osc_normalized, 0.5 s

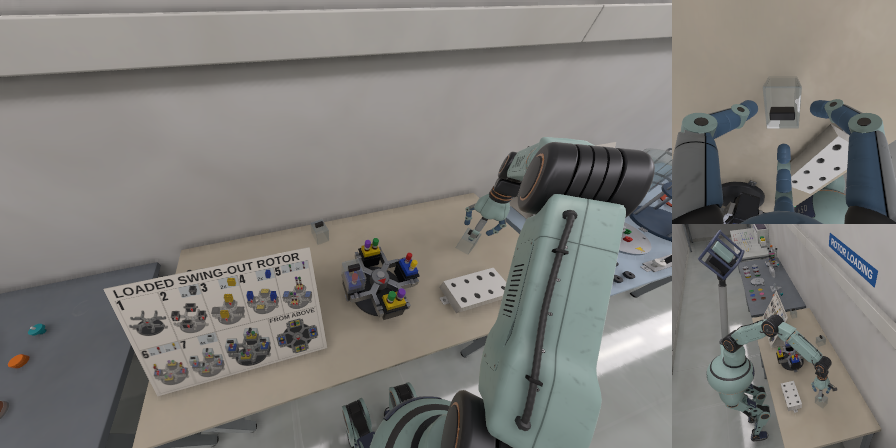R 421 -426 98, 0 0 -100, -100 -5 0, 67, tips 0 -42 147, 36 21 146, -36 20 147. Base. Camera 50 189 683, 66 -19 -73, -27 -96 0

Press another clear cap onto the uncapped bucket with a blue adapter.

[0.013, -0.005, -0.274, 0.000, 0.000, 0.000, 0.42, 0.000, 0.067, 0.000, -0.041, -0.024, 0.001, 0.046, -0.023, 0.000, 0.000, 0.000, 0.000]
